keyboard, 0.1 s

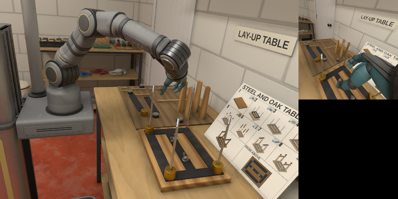R 95 284 741, -31 87 38, 76 0 65, 51, tips 13 8 105, 20 71 105, 5 72 105. Base. Camera 571, 4 40 92, 100 -9 0

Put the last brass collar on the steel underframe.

> a4 w23 q2
